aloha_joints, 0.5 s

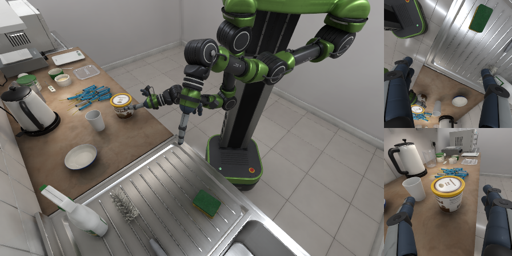R joints 62 -11 131 -13 -43 112, 199 -696 144, -36 -89 -27, -93 38 1, 126, tips 0 -75 146, 12 74 147, -12 74 147. L joints -58 78 40 -24 -85 -146, 513 -398 307, 0 0 -100, 94 -34 0, 126, tips 0 75 145, 12 -74 147, -12 -74 147. Torso joints 562. Camera 941 -386 765, -67 0 -74, -4 100 3
[-1.018, 1.363, 0.700, -0.412, -1.486, -2.554, 1.00, 0.000, 0.075, 0.145, 0.012, -0.074, 0.147, -0.012, -0.074, 0.147, 1.078, -0.192, 2.285, -0.232, -0.748, 1.953, 1.00, 0.000, -0.075, 0.146, 0.012, 0.074, 0.147, -0.012, 0.074, 0.147, 0.562]

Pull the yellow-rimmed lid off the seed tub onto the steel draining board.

[-1.018, 1.369, 0.693, -0.412, -1.486, -2.554, 1.00, 0.000, 0.075, 0.145, 0.012, -0.074, 0.147, -0.012, -0.074, 0.147, 1.078, -0.190, 2.289, -0.232, -0.755, 1.952, 1.00, 0.000, -0.075, 0.146, 0.012, 0.074, 0.147, -0.012, 0.074, 0.147, 0.509]
